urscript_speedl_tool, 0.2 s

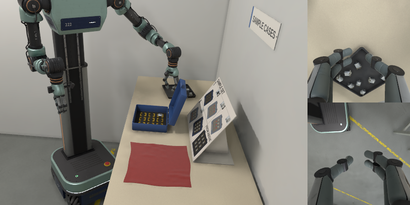R -435 718 1219, 0 100 0, 59 0 -81, 23, tips 0 -21 145, 12 20 147, -12 20 147. L 151 757 1622, 0 100 0, -80 0 60, 29, tips 0 23 146, 12 -22 146, -12 -23 147. Base. Camera 845, 3 47 88, 100 -5 0

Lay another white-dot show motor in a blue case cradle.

speedl(in_tool([0.000, 0.000, 0.000, 0.00, 0.00, 0.00]), a=5) # right
rq_move(208) # right
set_thumb([0.000, 0.000, 0.000]) # right
set_index([0.000, 0.000, 0.000]) # right
set_middle([0.000, 0.000, 0.000]) # right
speedl(in_tool([-0.157, -0.011, 0.020, -0.01, 0.00, -1.03]), a=5) # left
rq_move(196) # left
set_thumb([0.000, 0.000, 0.000]) # left
set_index([0.000, 0.000, 0.000]) # left
set_middle([0.000, 0.000, 0.000]) # left
set_base([0.000, 0.000, 0.00])
